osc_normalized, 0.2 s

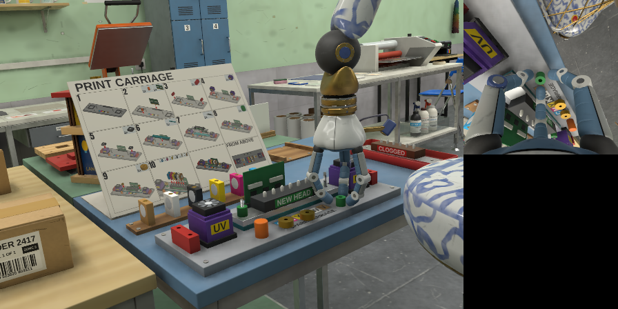R 339 110 21, 0 0 -100, -50 86 0, 28, tips 0 -22 147, 19 11 147, -19 11 147. Base. Camera -181 703 304, 80 -55 -24, -59 -81 -8

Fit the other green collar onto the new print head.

[0.000, 0.000, 0.000, 0.000, 0.000, 0.000, 0.74, 0.000, 0.032, 0.000, -0.032, -0.020, -0.006, 0.021, -0.019, -0.002, 0.000, 0.000, 0.000]
